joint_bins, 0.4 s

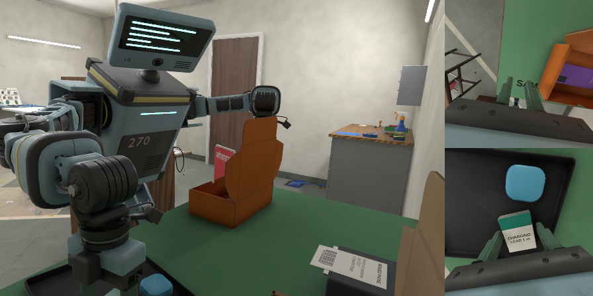R joints 108 49 -81 52 84 -88 -97, 609 -500 18, 0 0 -100, 99 17 0, 70. L joints 128 43 -94 106 -82 91 -116, 490 198 122, 0 0 -100, 2 -100 0, 26. Torso joints 403. Base. Camera 962 -710 358, -57 80 -20, 81 59 4

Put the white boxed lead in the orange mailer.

128 128 128 128 128 128 128 158 128 128 128 128 128 128 128 61 128 128 128 128
